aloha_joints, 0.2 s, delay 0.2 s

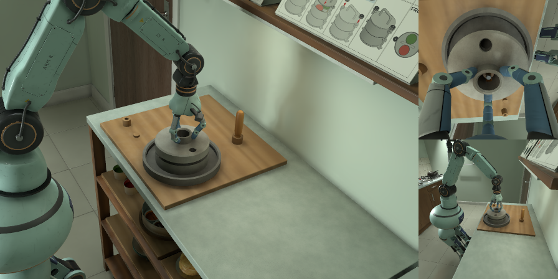R joints 11 18 109 3 46 -155, 432 -85 980, -2 2 -100, -78 62 2, 50, tips 0 -31 146, 28 15 146, -32 18 146. Torso joints 283. Base. Camera -262 -1056 1803, 52 63 -57, 80 -60 6
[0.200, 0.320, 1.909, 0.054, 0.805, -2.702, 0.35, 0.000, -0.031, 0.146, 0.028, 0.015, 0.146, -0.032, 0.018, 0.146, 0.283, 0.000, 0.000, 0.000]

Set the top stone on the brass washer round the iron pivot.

[0.201, 0.328, 1.915, 0.058, 0.789, -2.707, 0.25, 0.000, -0.014, 0.139, 0.006, 0.004, 0.136, -0.010, 0.005, 0.137, 0.283, 0.000, 0.000, 0.000]
